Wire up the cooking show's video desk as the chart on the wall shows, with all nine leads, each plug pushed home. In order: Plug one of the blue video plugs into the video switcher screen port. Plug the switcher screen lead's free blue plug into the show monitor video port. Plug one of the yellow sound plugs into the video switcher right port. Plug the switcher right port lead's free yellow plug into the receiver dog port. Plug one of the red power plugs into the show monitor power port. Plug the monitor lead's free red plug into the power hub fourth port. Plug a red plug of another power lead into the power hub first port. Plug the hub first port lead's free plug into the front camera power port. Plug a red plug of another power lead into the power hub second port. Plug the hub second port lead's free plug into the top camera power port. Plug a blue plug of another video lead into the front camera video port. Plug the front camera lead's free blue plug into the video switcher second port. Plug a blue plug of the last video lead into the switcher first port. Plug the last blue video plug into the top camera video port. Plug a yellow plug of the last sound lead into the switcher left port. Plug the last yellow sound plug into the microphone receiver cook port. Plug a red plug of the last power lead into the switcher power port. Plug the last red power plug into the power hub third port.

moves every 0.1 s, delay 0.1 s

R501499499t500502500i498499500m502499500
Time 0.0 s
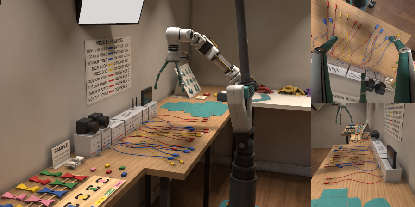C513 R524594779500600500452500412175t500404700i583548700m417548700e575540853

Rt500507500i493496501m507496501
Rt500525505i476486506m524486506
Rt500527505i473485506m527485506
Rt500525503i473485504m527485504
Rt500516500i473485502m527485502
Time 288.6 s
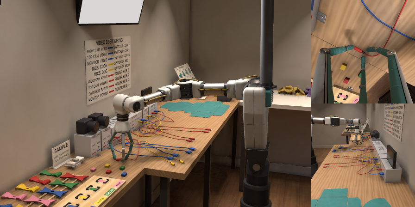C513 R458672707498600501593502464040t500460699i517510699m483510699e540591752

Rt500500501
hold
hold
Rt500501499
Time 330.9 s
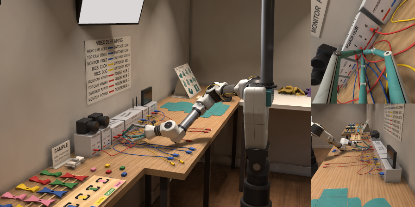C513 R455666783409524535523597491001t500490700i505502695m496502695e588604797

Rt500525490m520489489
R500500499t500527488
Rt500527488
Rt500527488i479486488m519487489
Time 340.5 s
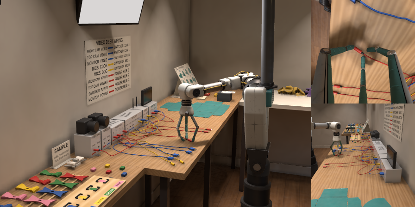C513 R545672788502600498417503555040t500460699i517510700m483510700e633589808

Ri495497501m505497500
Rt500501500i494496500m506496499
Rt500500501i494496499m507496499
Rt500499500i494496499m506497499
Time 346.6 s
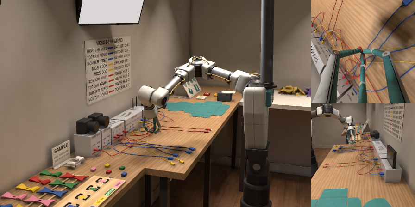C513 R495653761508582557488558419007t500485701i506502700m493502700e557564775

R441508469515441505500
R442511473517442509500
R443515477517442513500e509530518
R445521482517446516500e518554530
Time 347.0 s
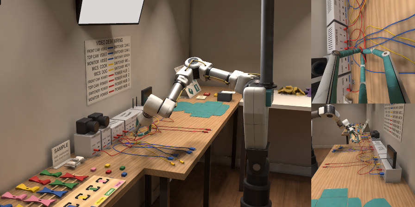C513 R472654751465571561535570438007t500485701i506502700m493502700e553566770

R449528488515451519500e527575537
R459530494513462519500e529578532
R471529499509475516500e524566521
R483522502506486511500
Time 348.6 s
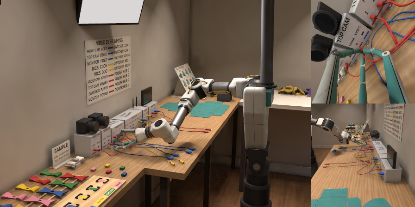C513 R446666745415542532539591485006t500485701i506502700m493502700e562595782

R492499504503500507500
R490500505503500508500
R491500503503500507500
R494500502502500506500
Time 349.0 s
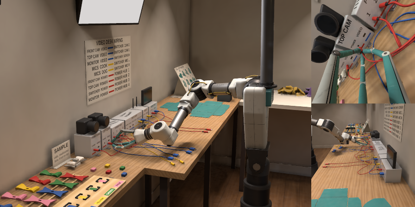C513 R444666747413536533534593487006t500485701i506502700m493502700e562598781

R496499501
hold
R499499499501500501500
hold
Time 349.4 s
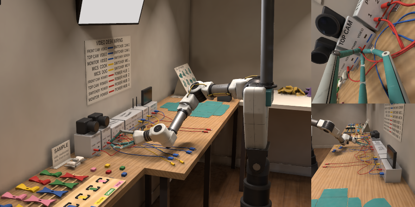C513 R442666747411532534530595488006t500485701i506502700m493502700e561600780

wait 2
R500499499
R499499499
R497500499
R496500499
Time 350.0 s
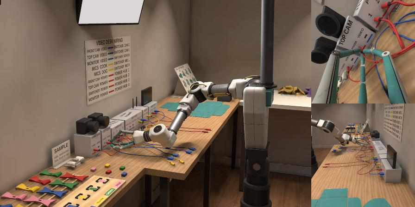C513 R442666747411531534529595489006t500485701i506502700m493502700e561600780

R496501498
R496500498
R497499499
R498498501
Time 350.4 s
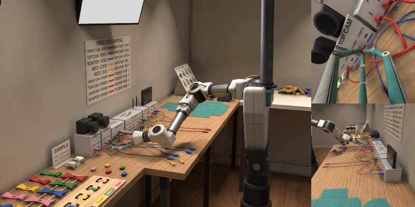C513 R440667747411531534529595489006t500485701i506502700m493502700e560601779

Ri499502500m502502500
R499497502i498503500m503503499
R499497501i497503499m504502499
Ri496500499m504498498
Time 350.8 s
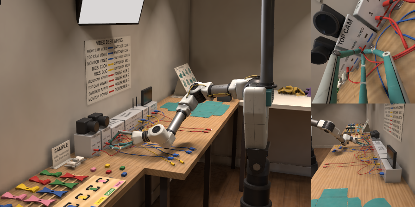C513 R440667747411531534529595489007t500488700i507505700m494506700e560601779

Ri495496498m505494498
Ri494492497m505490497
hold
hold
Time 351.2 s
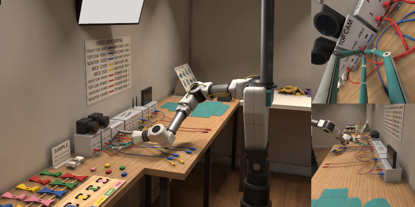C513 R440666748411531534529595489006t500488700i507505700m494506700e560600779

Ri498498500m501498500
Ri497498500m502497500
R499498500i496497500
R499497500i495495499m504494499
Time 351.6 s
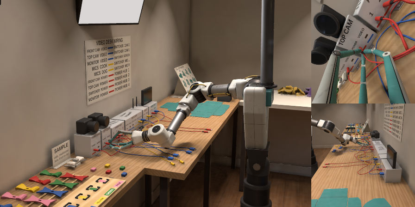C513 R440666748411531534529595489007t500488700i507505700m493505700e560600779

R498496500i494493498m505492498
R497496500i494492497m506491497
R497497501m506491496
Ri495493497
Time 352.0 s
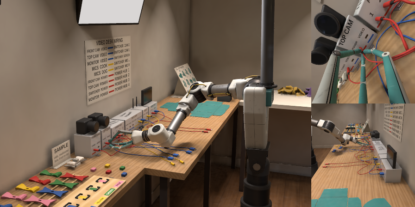C513 R440666748411532534530595489006t500487701i506503700m494504700e560600779

hold
R497497501
R496497500
R496498500
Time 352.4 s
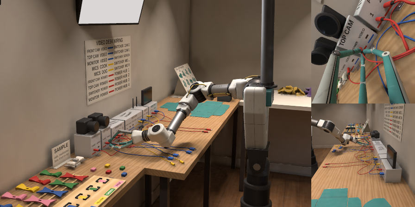C513 R440666748411532534529595489006t500486701i506502700m494502699e560600779

R496499500
R496500501
R496500502
R497499502
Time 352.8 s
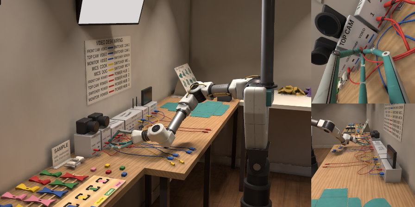C513 R440666748411532534529595489006t500486701i506502700m494502699e560600779

R497498502
hold
hold
Rt500496499i504502499m496502499
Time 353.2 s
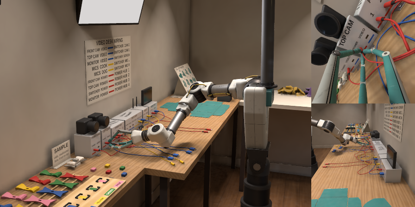C513 R440666748411532534529595489006t500486701i506502700m494502699e560600779

hold
Rt500496498i504502499m496502499
R499499499t500493500i505503500m495502499
Rt500494501i507504501m494504500
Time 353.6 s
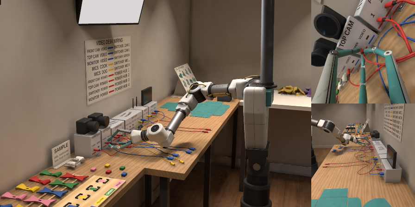C513 R438666749411531534529595489014t500482699i510504698m490505698e560600779

Rt500498501i506504501m493505501
Rt500502500i503503501m496503502
hold
Rt500502500m500501501
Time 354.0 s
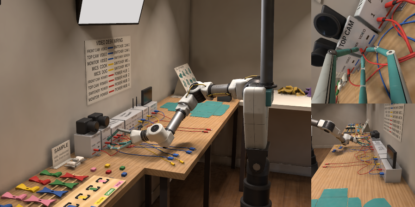C513 R438666748411531534529595489028t500478700i517509699m483509699e560600779

hold
Rt500501500
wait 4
R501499498
hold
hold
R505500496501499504500
R509501494503499507500
R509501495503500507500i500501500e505517501
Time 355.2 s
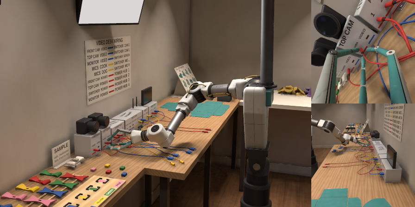C513 R439666748411531534529595489027t500480700i517509700m483510700e560601779

hold
R502499498
hold
hold
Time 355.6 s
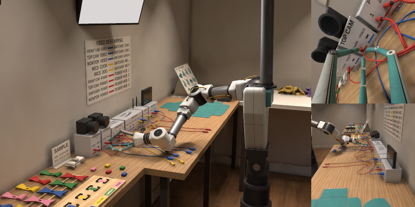C513 R441666747409525535523597491027t500480700i517510700m483510700e561605779

Rt500513500i489493500m510494500
Rt500518498i477486490m523486490
Rt500515498i477486490m523486490
Rt500513497i478487489m519489490
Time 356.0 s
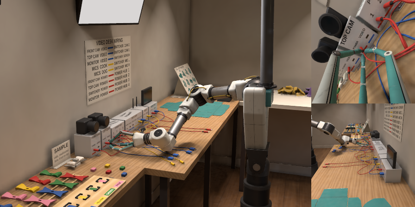C513 R441666747409524535523597491004t500491700i507504698m494504698e561605779

R501499498t500520493i477487488m523488488
Rt500525490
Rt500527488
Rt500527488
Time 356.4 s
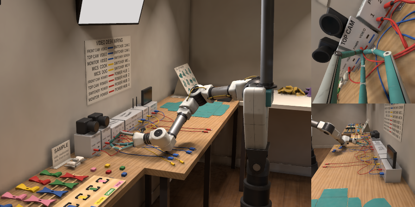C513 R441666747409524535522597491001t500492700i506503697m495502696e561605779

Rt500527488
hold
hold
R501502499
R501503500
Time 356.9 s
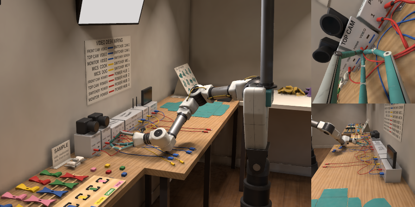C513 R441665747409524535522597492001t500493699i506504697m495503696e561605779

R500503501
R499502501
R497501502
R496501502
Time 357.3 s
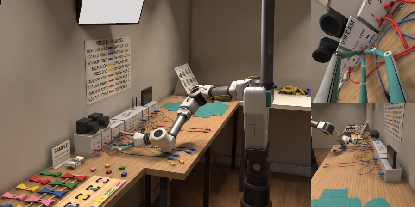C513 R441666747409523535522597492001t500494699i506505697m495504697e561605779

hold
hold
hold
hold
R495502503
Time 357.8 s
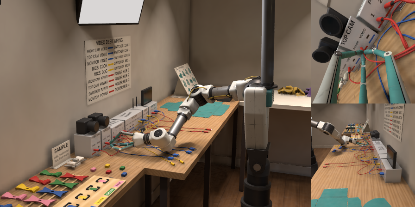C513 R440666747409523534522597492001t500494699i506506697m495504696e561605779

R494502504
R493501505
R492501506
R491500506
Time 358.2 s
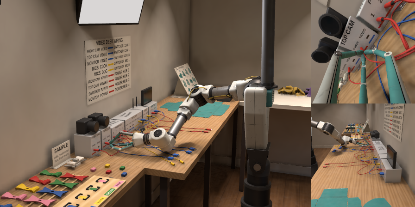C513 R440666747409523534522597492002t500495698i506507697m495505697e561605779

R490500507
R489500507t500504500
R488500508t500506500
Rt500510500
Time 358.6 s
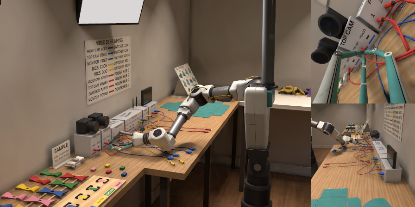C513 R439666748409524534522597492001t500493699i506505697m495504696e561605779

Rt500516498
R492501506t500517497
R494502505t500520494
R496503503
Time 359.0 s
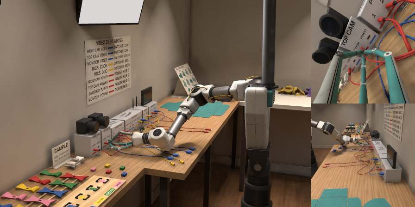C513 R439665748409523534522597492001t500495700i506506698m495505697e561605778

R498504502
hold
hold
hold
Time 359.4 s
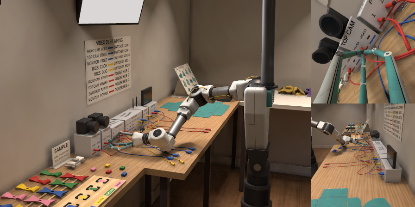C513 R439665748409523534522597492001t500495700i506506698m495505697e561605778

Rt500486500i506503499m495503499
Rt500487499i513507499m489507498
Rt500489498i511507498m490506497
Rt500487499i510507501m487508500
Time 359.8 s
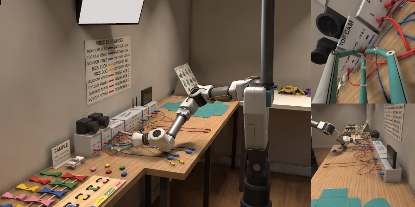C513 R438667749409524535522597491020t500483699i514510696m488509695e561606778

Rt500482501i502501502m495502503
Rt500479501i500498503m499500504
R501498499t500488500m502497503
Rt500495500i498498501m502498502
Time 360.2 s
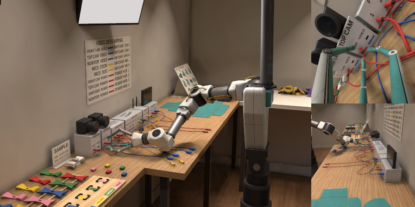C513 R438667749409524535523597491042t500462700i518512699m481512698e561605779

hold
hold
Ri500499500
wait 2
R506489496498502496500
R512479493496505492500
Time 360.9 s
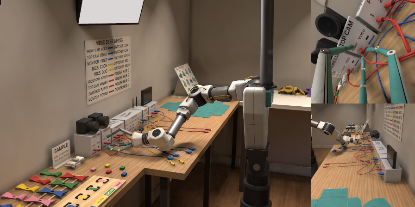C513 R439666749409525535523597491041t500459700i517510699m483510699e561605779

R520466488491514483500
R526461484486524475500
R530462479481533470500
R534468477476541469500
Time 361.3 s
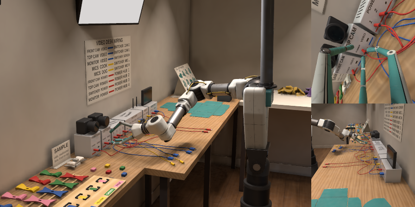C513 R445658747422544545537590475041t500459700i517510699m483510699e559598779

R537475475473547472500
R538481475472552477500e466485456
R540487476473555483500e471472460
R540491478474558488500e480456469
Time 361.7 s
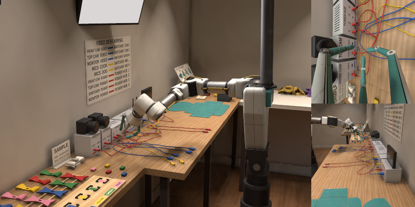C513 R459652741467577555535564432041t500459700i517510699m483510699e549590767

R542494480475560494500e489449481
R543496481477561499500e500454495
R544499482479561503500e508473510
R545501483481562505500e516491524
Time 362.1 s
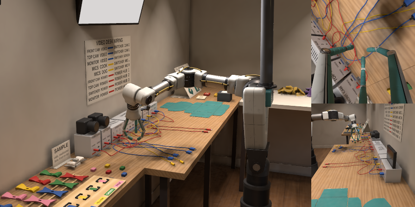C513 R475652734505591540484541410041t500459700i517510699m483510699e544576760

R546504483484562507500e524502535
R546505483486563509500e530507542
R547507482490563511500e535507544
R548509482492563511500e538511544
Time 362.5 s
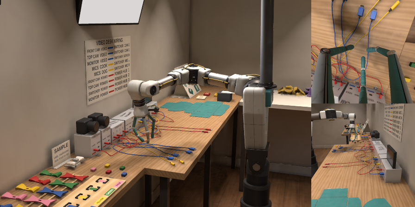C513 R490654727515598515426521437041t500459700i517510699m483510699e551573770

R547511482495564511500e539514541
R547513481497564510500
R544516481499561509500
R540520482500557508500
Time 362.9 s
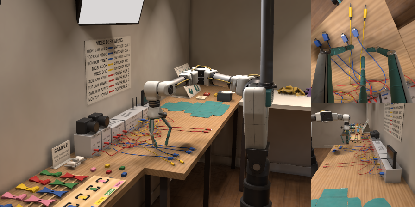C513 R504658721508600501400508500041t500459700i517510699m483510699e563577783

R532524485501546506500
R522525489501533504500
R513520493500520502500
R507512496
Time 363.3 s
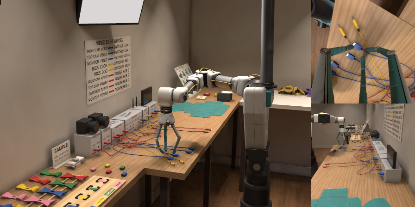C513 R514666717501600500412501547041t500459700i517510699m483510699e569582788

hold
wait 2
R500499499
R499501500
R498502501500499499500
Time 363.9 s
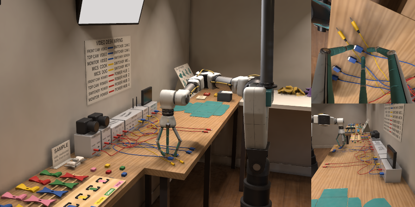C513 R515668716500600499415501552041t500459700i517510699m483510699e570584789

R498504502
R498505501
R499506500
R500506500e500501500
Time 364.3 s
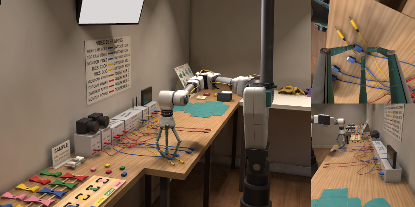C513 R514669717501600499414502552041t500459700i517510699m483510699e569584789

R501505499
R501504499
R502503498
Rt500501500
